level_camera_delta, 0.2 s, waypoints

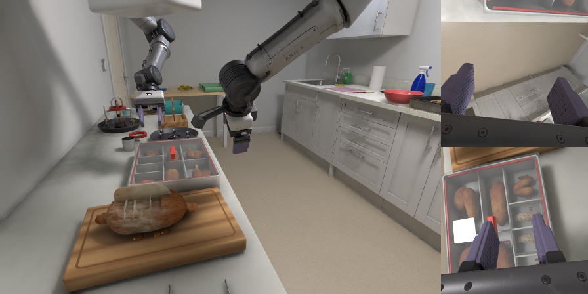R -229 207 771, 15 72 -68, -98 0 -22, 45. L 38 204 627, -1 83 56, -22 -55 81, 94. Base. Camera 393, 0 36 93, 100 1 0

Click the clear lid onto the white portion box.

done
